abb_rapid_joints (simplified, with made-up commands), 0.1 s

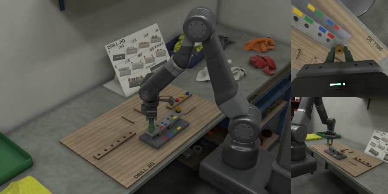R joints -26 35 106 0 39 164, 445 112 107, 0 0 -100, -67 74 0, 29. Torso joints 481. Base. Camera -458 1136 1163, 56 -62 -55, -74 -68 0
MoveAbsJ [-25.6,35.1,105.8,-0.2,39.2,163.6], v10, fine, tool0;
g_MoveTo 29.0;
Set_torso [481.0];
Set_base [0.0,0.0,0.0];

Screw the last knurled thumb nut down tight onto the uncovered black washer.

MoveAbsJ [-25.5,35.1,105.8,-0.2,39.2,171.0], v10, fine, tool0;
g_MoveTo 44.0;
Set_base [0.0,0.1,0.0];
